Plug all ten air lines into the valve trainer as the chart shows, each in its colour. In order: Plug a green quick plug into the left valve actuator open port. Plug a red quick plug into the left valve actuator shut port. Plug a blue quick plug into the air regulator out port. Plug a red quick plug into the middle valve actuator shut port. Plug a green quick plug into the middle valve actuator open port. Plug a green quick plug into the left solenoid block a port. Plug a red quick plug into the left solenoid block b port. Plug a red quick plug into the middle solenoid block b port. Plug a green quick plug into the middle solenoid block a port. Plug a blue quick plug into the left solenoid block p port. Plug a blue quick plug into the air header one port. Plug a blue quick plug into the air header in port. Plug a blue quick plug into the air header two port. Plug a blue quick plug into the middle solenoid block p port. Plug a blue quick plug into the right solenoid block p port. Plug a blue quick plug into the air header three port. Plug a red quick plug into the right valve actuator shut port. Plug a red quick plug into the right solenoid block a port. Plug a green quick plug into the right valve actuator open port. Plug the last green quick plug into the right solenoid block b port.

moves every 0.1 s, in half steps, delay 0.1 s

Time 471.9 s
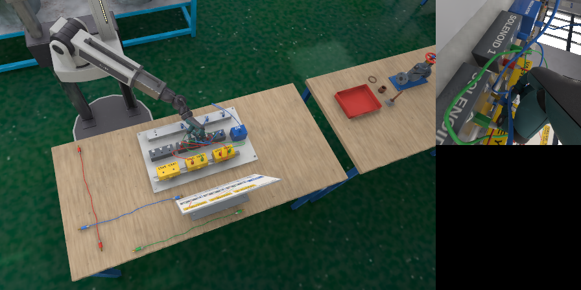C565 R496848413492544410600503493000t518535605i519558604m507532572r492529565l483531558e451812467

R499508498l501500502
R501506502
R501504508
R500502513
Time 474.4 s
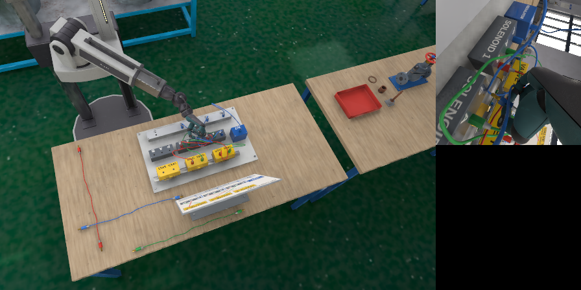C565 R497846415491542410600505493000t518535605i519557604m507532572r492529565l483530558e452811469

R500512494
R499510498
R499508498
R501506502
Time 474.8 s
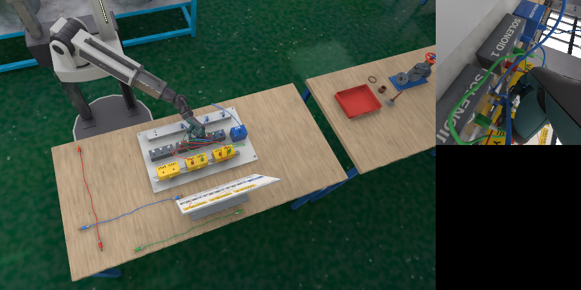C565 R497848414491541409600506493000t518535605i519557604m507532572r492529565l483530558e452813469

R499504504
R498504507
R500504506
R499506504
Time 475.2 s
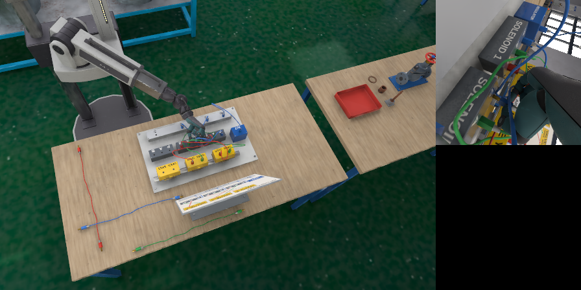C565 R497849416491541409600506493000t518535605i519558604m507532572r492529565l483530558e452814470

R500506500
R499506498t500506496i501493496
Rt501507495i502492495m500500499
Rt502508495i502491495r500500498l501500500
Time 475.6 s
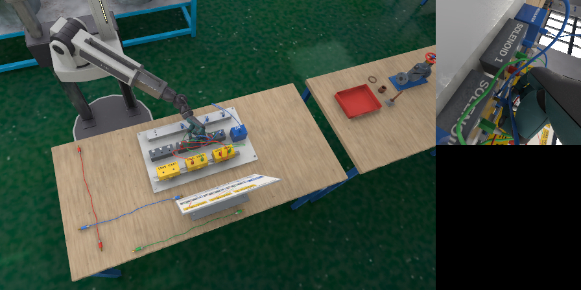C565 R497850416491541409600506493000t517535605i519558604m507532572r492529565l483530558e452815470

Rt502509494m500500498
Rt502510494i502490494
Rt502510493i502489493
Rt502512492i501487492
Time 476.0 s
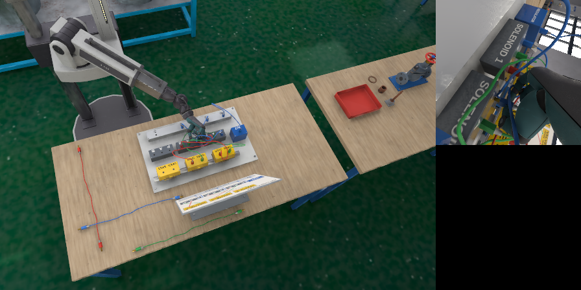C565 R497850416491541409600506493000t517535605i523558605m507532570r492529564l483530557e452815470

R497506497t502518487i499482487m500500501
R497508497
R499510498t503516489i503485490m499500500
R499512498t504518487i504484488m500500499
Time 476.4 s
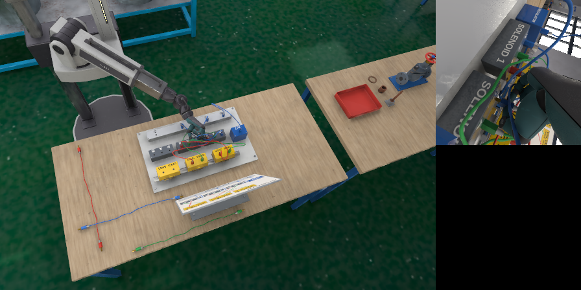C565 R497851416491541409600506493000t516535606i519557604m507532571r492529564l483530557e452816470

R499512496t504520486i504482487
R499512496t504521485i504482486l501501500
R499514496
R499516496
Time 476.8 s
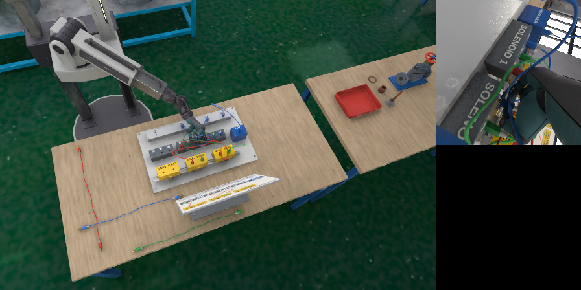C565 R497852416491541409600506493000t515535606i519557604m507532570r492529564l483531557e452817470

R499514496
hold
R499498496
R499492496
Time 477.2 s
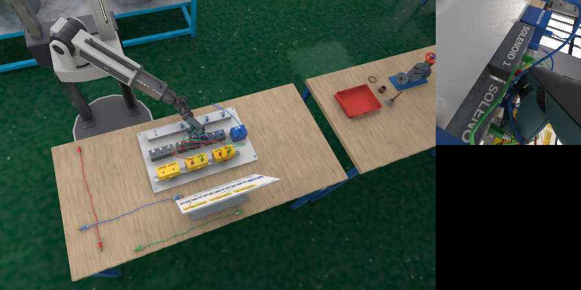C565 R497854417491541409600506493000t514535606i519557604m507532570r492529564l483531557e452818470

R499488496
Rt505519486i504483487
Rt504521484i504482486
hold
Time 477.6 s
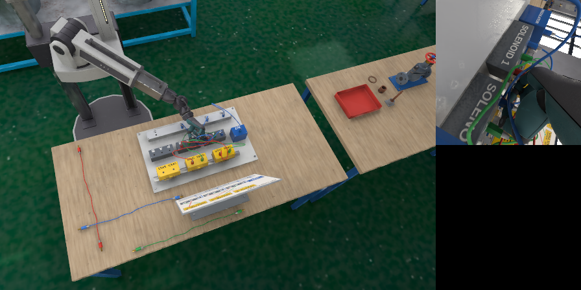C565 R497853416491541409600506493000t517535606i519556604m507532570r492529564l483531557e452817470

R497494499
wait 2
R497498499
R499504498
R499508498
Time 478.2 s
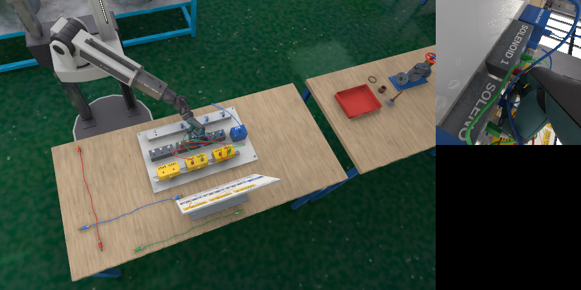C565 R497853416491540409600506493000t517535606i519556604m507532570r492529564l483531557e452817470

R499510498
R499514498
R499516498
hold
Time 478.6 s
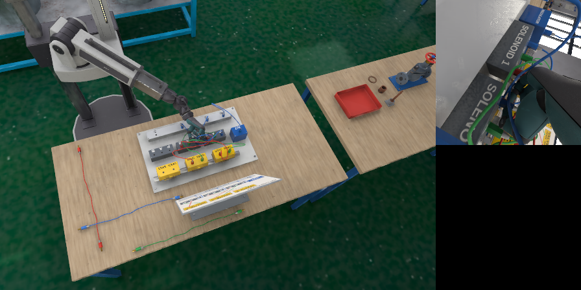C565 R497853416491540409600506493000t515535606i519557604m507532570r492529564l483531557e453818470

hold
R499502496
R499494496
R499492496
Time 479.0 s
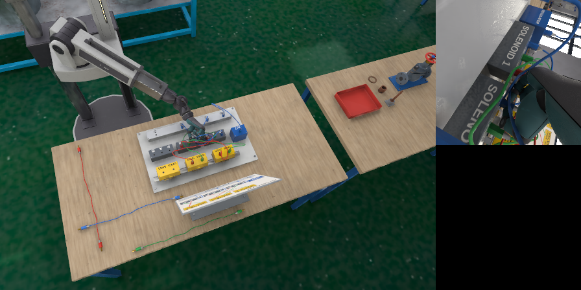C565 R497853416491541409600506493000t515535606i519557604m507532570r492529564l483531557e453817470

R499492496
R497492499
hold
hold
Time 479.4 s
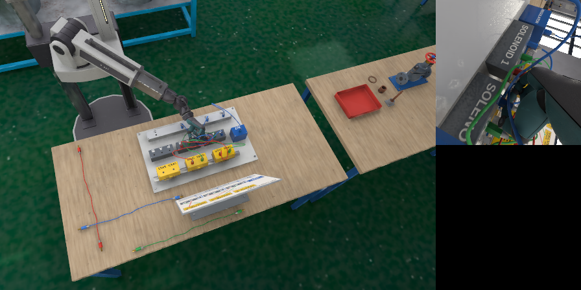C565 R497853416491541409600506493000t517535606i519556604m507532570r492529564l483531557e452817470

hold
Rt502520486i503484488m500500502r499500500l500500502
Rt501511493i501494495m499501508r499500503l500501504
Rt500498497i499506500m499502512r499501511l500500507
Rt499493499i498511501m499502510r500501507l500500508
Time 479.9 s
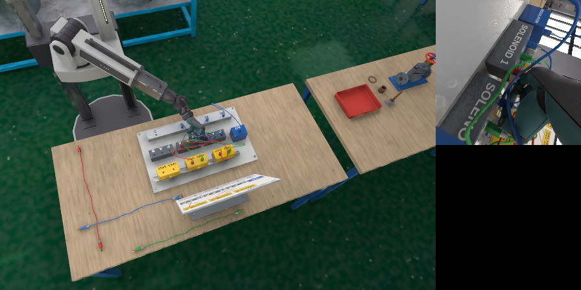C565 R497852416491540409600506493000t518535606i519557603m507533577r492529568l482531560e452817470

Rt499492500i498512502r500501504l500500506
Rt500494501m500501503r500501503
Rt501498499i499506501m500501503r500501503l500501502
Ri499505501m500501503r500501503l500501502
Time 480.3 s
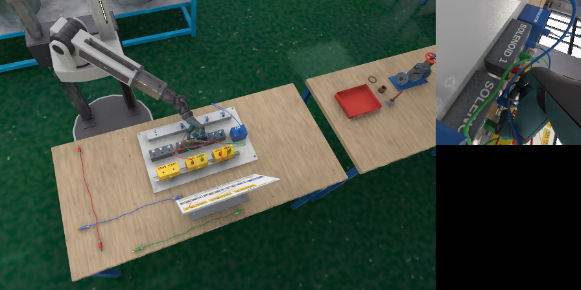C565 R496852416491541409600506493009t517527605i518567605m506535583r492531575l482531566e452816470

R504500505t500501499m500501503r500501503l500501505
R504494518m500501502
R504486522
R498476513502504495500i500500501m500501501
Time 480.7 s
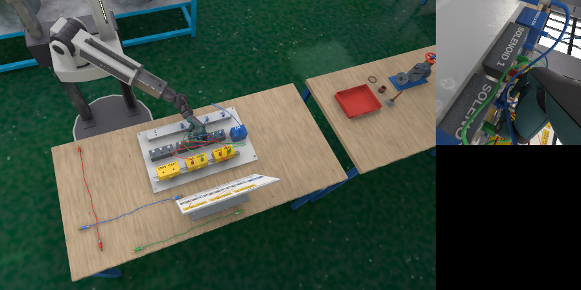C565 R497850419491541409600506493010t517528604i517571605m506536586r492532578l482532570e452815473

R496470506504504492500i500497500
R496466501505504490500
R498474501504504492500
R497488499
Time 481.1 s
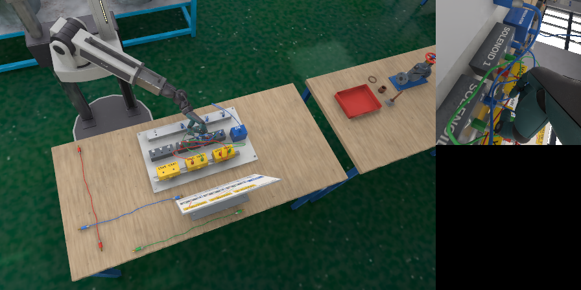C565 R497844420491544411599500490009t517528604i517568606m506536587r492532578l482532570e451810474

hold
hold
R499506492
R497512486
R498516482
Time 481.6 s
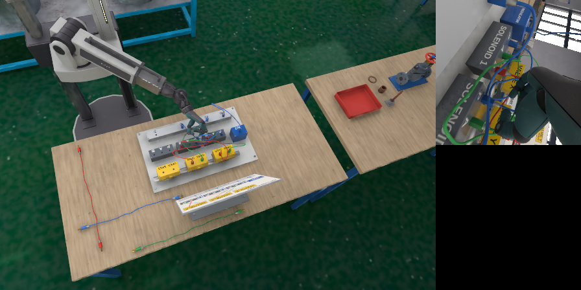C565 R497845420491544411599500490009t517528604i517568606m506536587r492532578l482532570e451810473

R498518482
R498516482
R498514484
R498510488
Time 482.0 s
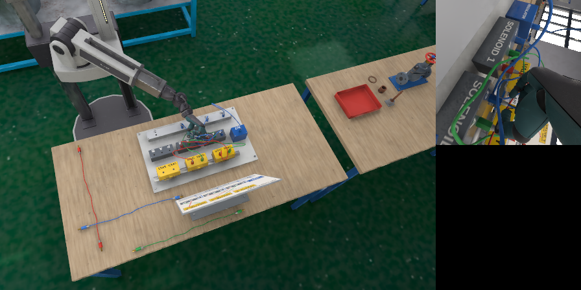C565 R496848416491544411599500490009t517528604i517568606m506536587r492532578l482532570e451813470

R498504494
hold
hold
Rt500502500i501496499
Rt500504500i501495499
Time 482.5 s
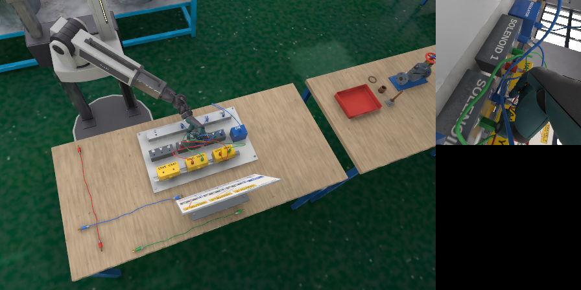C565 R496849416491544411599500490008t517529604i518567605m506536587r492532578l482532570e451814470

Ri501495499
Rt500503500i500495499
Rt500502500i500495499
Rt500502500i500495499
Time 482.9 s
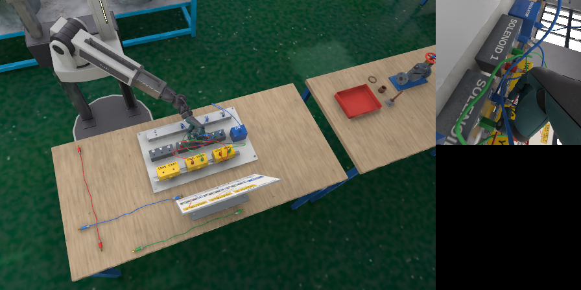C565 R496849416491544411599500490001t517533604i519561604m506536587r492532578l482532570e451814470

Rt500503500i501496499
Rt500503500i500501500
Rt500504500i500501500
Rt500504500
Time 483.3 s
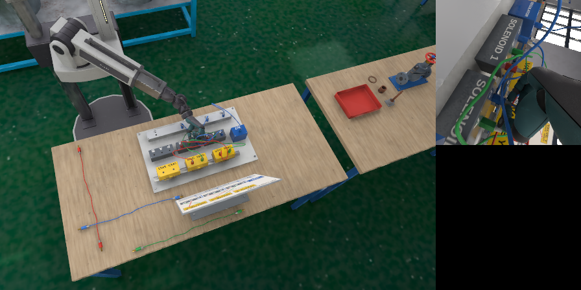C565 R496849416491544411599500490000t517536604i519559604m506536587r492532578l482532570e451814470

hold
Rt500503499
Rt500500499
Rt501501498i501496498m500499498r500499499l501500499
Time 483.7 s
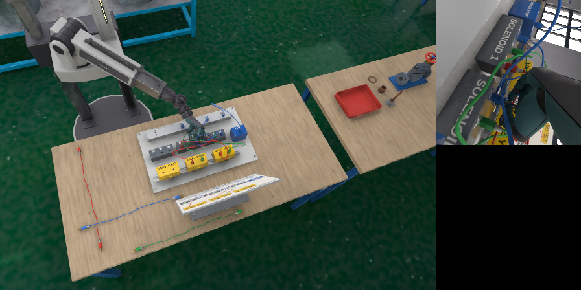C565 R496849416491544411599500490000t517539604i519560604m506536587r492532578l482532570e451814470

Rt501504496i501493496m500498496r500499496l501499496
Rt501507495i501492495m500498496l502499496
Ri501493496m500498496r500499496l502499496
Rt501508496m500498496r500499496l502500496
Rm500498496r500499496l501499496
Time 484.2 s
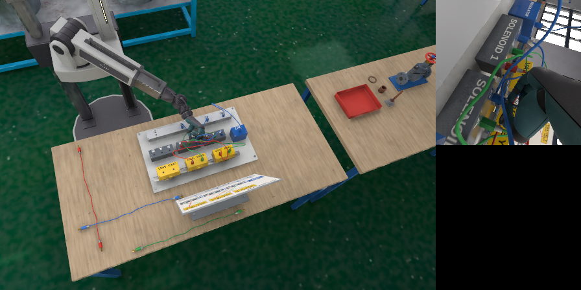C565 R496849416491544411599500490000t518539603i519557602m507534582r492531574l483531566e451814470

Ri501493497m500499496r500499496l501499496
Rt501508495m500499496r500499496l501499496
R499502496t501509495m500499496r500499496
R499506496m500499496r500499496
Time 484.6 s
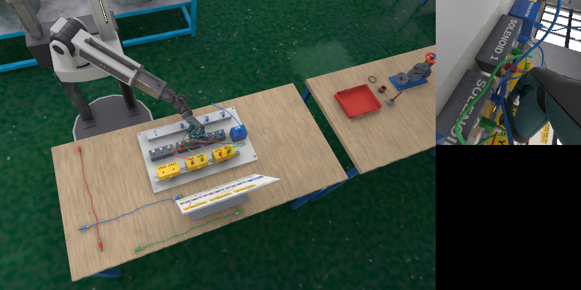C565 R496849416491544411599500490000t518540604i519556603m507533577r492529570l484530560e451814470

R499510496m500499496r500499496l500501499
R499512496
R499512496m500500497r500500496l500501499
R499512496
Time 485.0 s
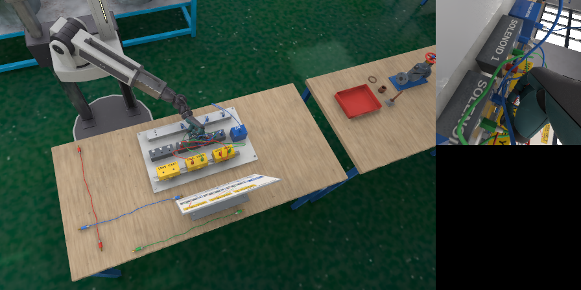C565 R496849416491544411599500490000t517540604i519556603m507531573r492528566l483530558e452815470

R499508496
R499502496t502508495i502492496m500501498r499501497
R499498496
R499496496
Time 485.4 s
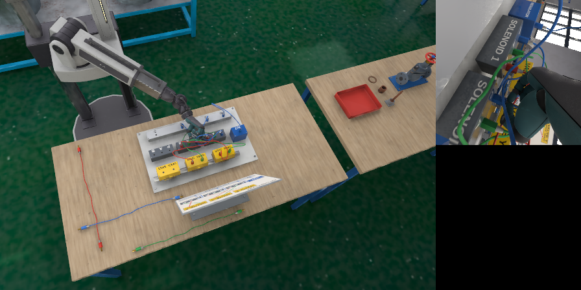C565 R496849416491544411599500490000t517540604i520556603m507532570r492529564l483531557e452814470

R499496496
hold
Rt500507495i499494496
Rt500508494i499493495
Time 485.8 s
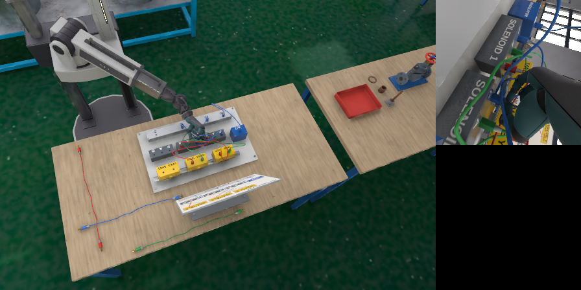C565 R496849416491544411599500490000t518540604i521556604m507533570r492529564l483531557e451814470

Rt500509494
Rt500504497i501497498r500500499l501500500
Rt501500500i501500500r501500500l501500500
Rt500499500i501501501r499500500l500500501
Rr499500500l500500501
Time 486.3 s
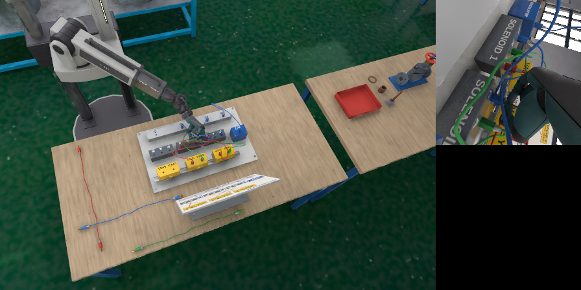C565 R496849416491544411599500490000t518539604i520557603m507533570r492529565l483531557e451814470

Rt499498500i500502501
Rt500498500i500502501r500500499
Rt500495501i500506501m500500501r501500500
Rt500493501i499509502m500501508r500500503l500501504
Ri498507501m500502509r500499506l500501506
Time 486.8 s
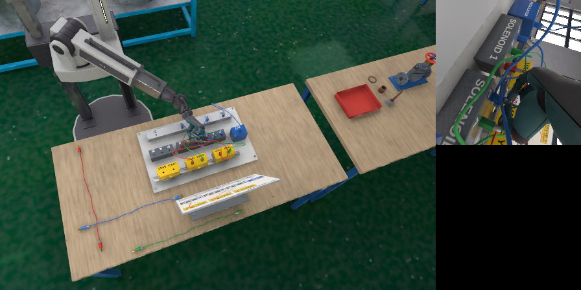C565 R496849416491544411599500490000t518534605i520563604m507533572r492529566l483531558e451814470

Rt500497500i498502501m500502509r499502509l500501510
Rt500499499i499499500m499503508l500500506
Rm499502507r499502505
R499498503m500501503r500501503l500501502
